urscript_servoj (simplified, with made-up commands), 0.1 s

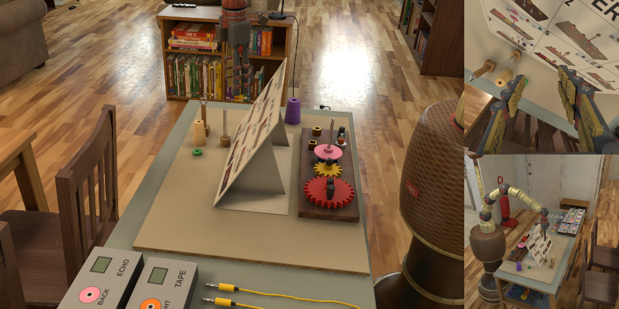R joints 21 26 22 72 0 61 -35, 657 -239 257, -2 1 -100, -24 97 1, 52. Torso joints 252. Base. Camera 886 885 751, -16 -83 -53, -98 19 0
servoj([0.3650, 0.4478, 0.3825, 1.2530, -0.0006, 1.0734, -0.6101])
rq_move(154)
set_torso([0.252])
set_base([0.000, 0.000, 0.0000])

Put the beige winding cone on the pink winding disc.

servoj([0.4006, 0.5945, 0.3627, 1.1279, -0.0022, 1.0481, -0.6011])
